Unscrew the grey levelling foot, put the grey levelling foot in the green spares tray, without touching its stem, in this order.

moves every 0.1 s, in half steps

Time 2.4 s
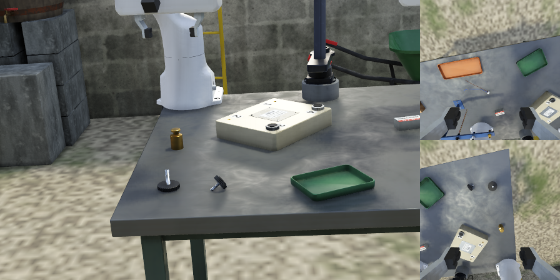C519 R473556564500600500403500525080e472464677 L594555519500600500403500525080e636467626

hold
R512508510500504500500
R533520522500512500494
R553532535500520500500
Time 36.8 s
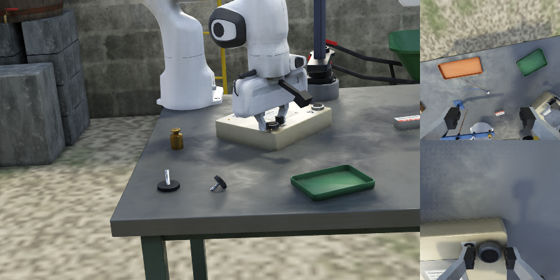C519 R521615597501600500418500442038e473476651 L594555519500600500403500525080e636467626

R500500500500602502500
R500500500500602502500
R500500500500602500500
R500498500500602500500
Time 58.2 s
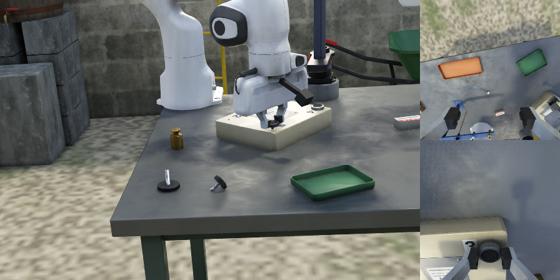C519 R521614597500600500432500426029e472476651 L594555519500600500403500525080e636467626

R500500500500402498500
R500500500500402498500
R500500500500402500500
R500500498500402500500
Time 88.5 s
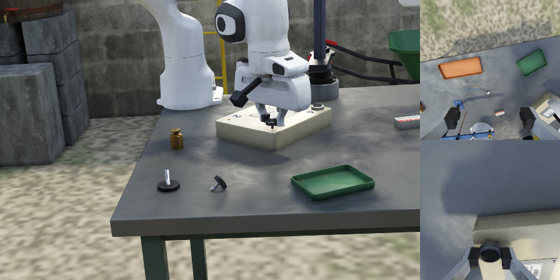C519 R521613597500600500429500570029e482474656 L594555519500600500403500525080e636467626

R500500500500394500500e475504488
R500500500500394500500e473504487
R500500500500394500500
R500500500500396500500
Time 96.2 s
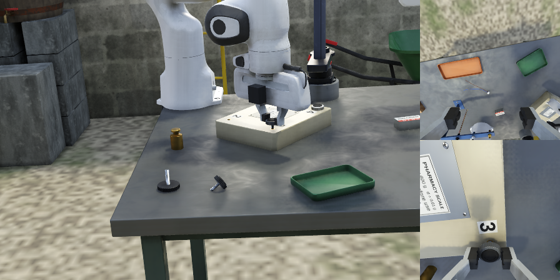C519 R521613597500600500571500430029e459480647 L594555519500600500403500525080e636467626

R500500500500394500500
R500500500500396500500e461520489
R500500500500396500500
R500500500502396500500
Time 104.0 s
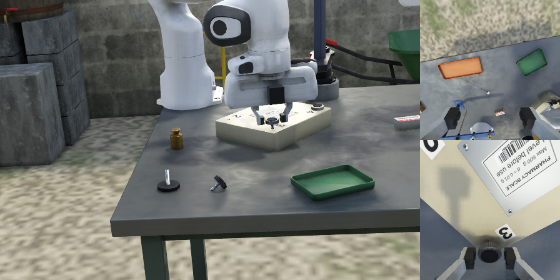C519 R521613597500600500600500505038e450484645 L594555519500600500403500525080e636467626

R500500500500604500500e530482509
R502498500500602500500
R500498500500602500500
R498500502500602500500
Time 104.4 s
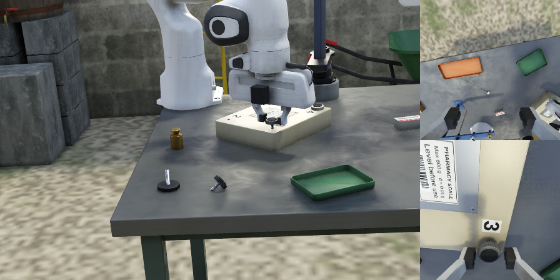C519 R521613596500600500572500430038e457481647 L594555519500600500403500525080e636467626

R500500502500602500500
R500500500500604502500
R500500500500604502500
R500500500500602500500
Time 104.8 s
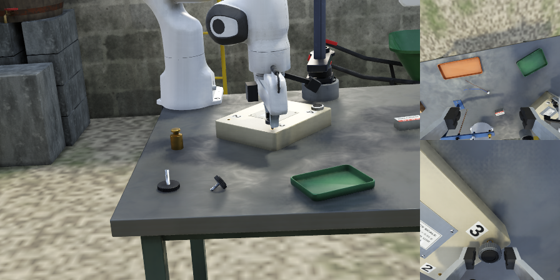C519 R521613597500600501498501400038e465477649 L594555519500600500403500525080e636467626

R500500500498602500500
R500500500498602500500
R500498500500602500500e520494508
R500498500500602500500
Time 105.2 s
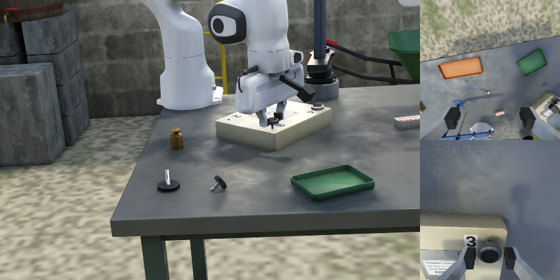C519 R521613597500600500426500433038e471476652 L594555519500600500403500525080e636467626

R500500500500602500500
R500500500500602500500
R500500500500602500500
R502500500500602500500
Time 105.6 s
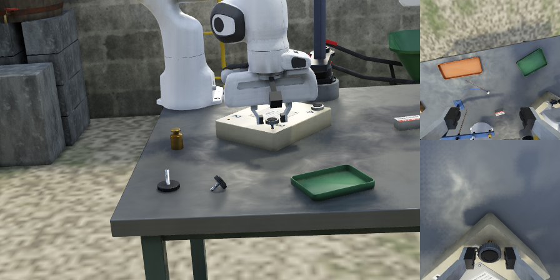C519 R521613596501600500400501507038e476474654 L594555519500600500403500525080e636467626

R500500502500604502500
R500500500500604502500
R500500500500602500500
R500500500500596500489
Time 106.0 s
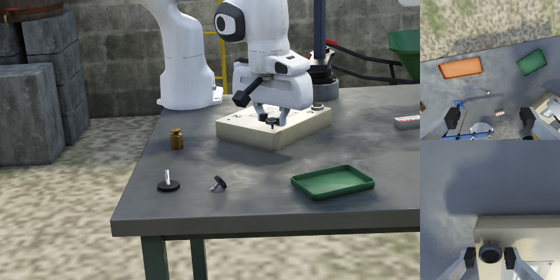C519 R521613596500600500437500578038e481474656 L594555519500600500403500525080e636467626

R500500502500566500500
R500500500500534500500
R500500500500512500495
hold
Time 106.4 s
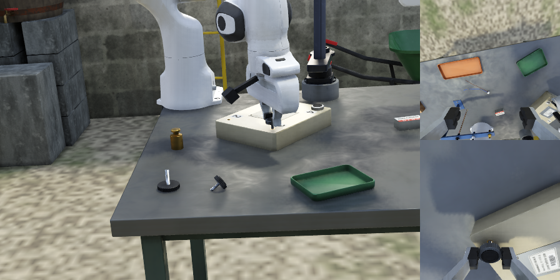C519 R521613597500600500468500595029e483473657 L594555519500600500403500525080e636467626

hold
hold
R500500500500500500500
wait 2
R500500500500454500500
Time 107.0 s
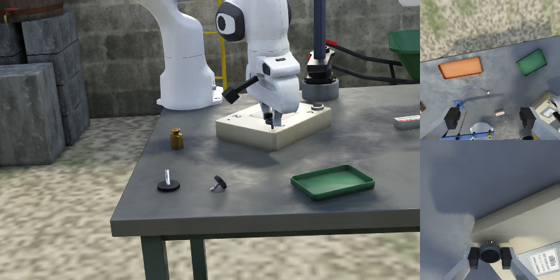C519 R521613597500600500467500594029e483473657 L594555519500600500403500525080e636467626

R500500500500408500500e478504490
R500500500500394500500
R500500500500394500500
R500500500500394500500
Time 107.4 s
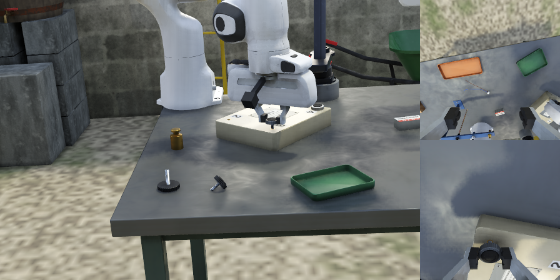C519 R521613597500600500410500544029e478474655 L594555519500600500403500525080e636467626

R500500500500396500500
R500500500500396500500
R500500500498394500500
R500500500498394500500e471506489
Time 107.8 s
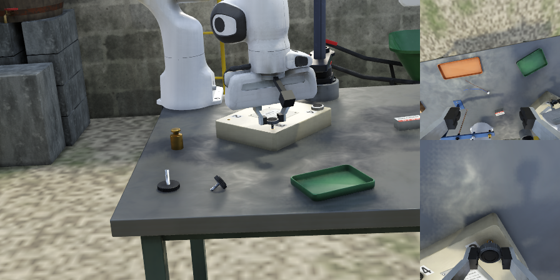C519 R521613597500600500407500463029e474475653 L594555519500600500403500525080e636467626

R500500500500396500500
R500500500500396500500
R500500500500394500500
R500500500500394500500
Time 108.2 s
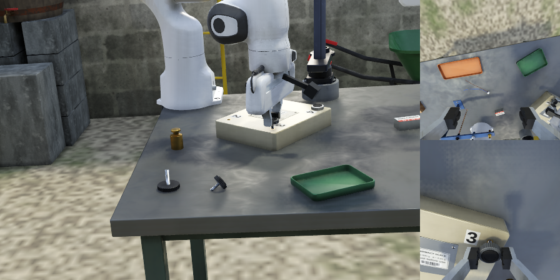C519 R521613597500600500465500406029e467477650 L594555519500600500403500525080e636467626

R500500500500396500500
R500500500500396500500
R500500500502394500500
R500500500502394500500
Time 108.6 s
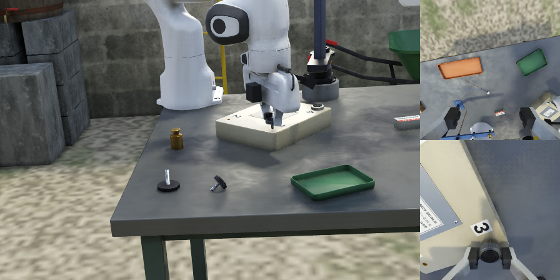C519 R521613597499600500546500411029e461479648 L594555519500600500403500525080e636467626

R500502500500396498500e459518487
R500502498500396500500
R500500498502394500500
R500500498502394498500
